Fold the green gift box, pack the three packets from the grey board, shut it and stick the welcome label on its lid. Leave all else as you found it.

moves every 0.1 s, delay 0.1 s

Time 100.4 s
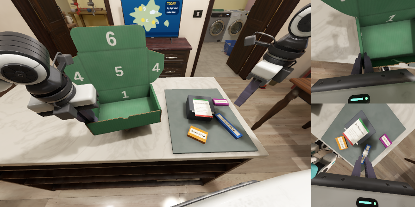C546 R585584326497600504580500560013e635538269 L447590308494597523597500524009e386542259 E486546

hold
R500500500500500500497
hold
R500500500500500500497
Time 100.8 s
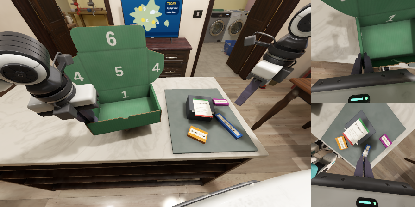C546 R585584326497600504580500560004e635538269 L447590308494597523597500524009e386542259 E486546

R501504500500501500500
R503514499500504500500
R506525499500507500540
R508533499500509500540
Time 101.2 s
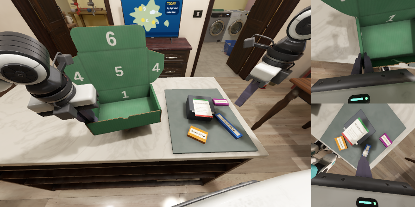C546 R586586326497600504582500557000e635538268 L447590308494597523597500524009e386542259 E486546

R508538499500510500540
R508539498500511500540
R508535498500510500500
R506527499501508501500
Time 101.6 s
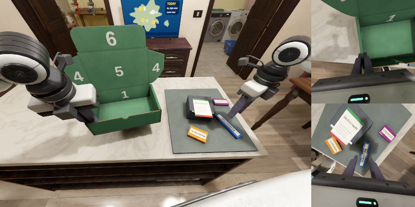C546 R589602325498600504589500545052e637541264 L447590308494597523597500524009e386542259 E486546

R504518500501505501500
R502508500
hold
hold
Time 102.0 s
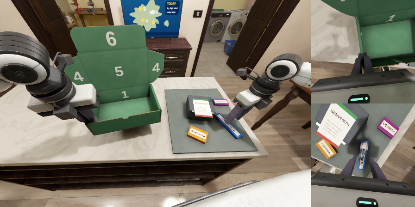C546 R591611325498600505593500537052e637541262 L447590308494597523597500524009e386542259 E486546

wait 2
R500511500
R500523500500500500497
R500527500
R500525500
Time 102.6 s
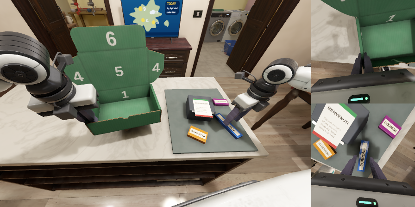C546 R591615325498600505593500537052e637542262 L447590308494597523597500524009e386542259 E486546

R500515500
R500505500500500500497
hold
R500500500500500500497
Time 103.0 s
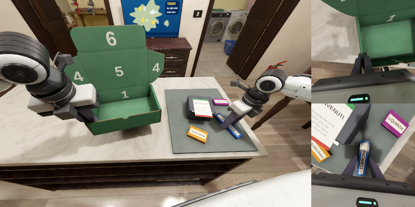C546 R591622325498600505593500537046e637542263 L447590308494597523597500524009e386542259 E486546

hold
R500500500500500500497
hold
R500499500500500500497
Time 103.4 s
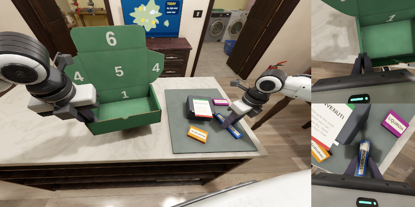C546 R591622325498600505593500537040e637542263 L447590308494597523597500524009e386542259 E486546

hold
R499500500500500500497
hold
R500500500500500500497
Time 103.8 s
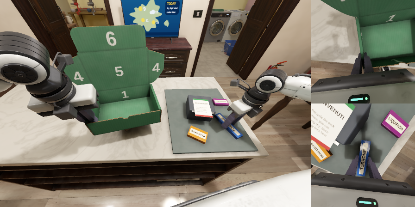C546 R591622325498600505593500537034e637542263 L447590308494597523597500524009e386542259 E486546

hold
R500500500500500500497
R500498500
R500495500500500500497
R500490500
R500486500
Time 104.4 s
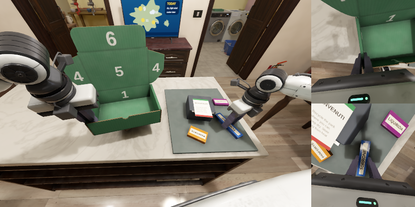C546 R591621325498600505593500537034e637542263 L447590308494597523597500524009e386542259 E486546

R500478500
R500471500500499500500
R500467499500494500500
R500466499500489500500
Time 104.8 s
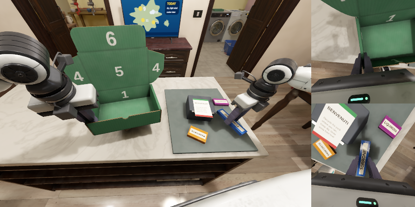C546 R591612325498600505593500538034e637541262 L447590308494597523597501524009e386542259 E486546

R500465500500485500500
R499465500500482499500
R496466500500482499500
R493468501499482500500
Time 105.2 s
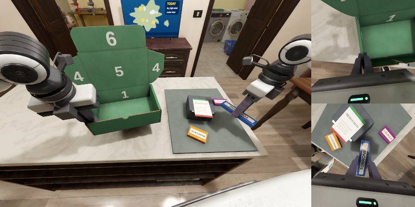C546 R591597325497600505582500557034e637540262 L447590308494597523597501524009e386542259 E486546

R487472501499482500500
R482476501500482500500
R476480502500482500500e491491519
R472484503500481500500e489490522
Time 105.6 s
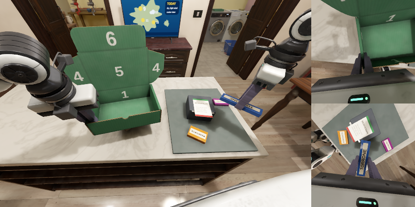C546 R585584325496600503564500577034e635539268 L447590308494597523597501524009e386542259 E486546

R468489503500481500500e487490524
R464491503500482500500e485489525
R462491503500482500500e483488526
R462492502500482500500e480490527
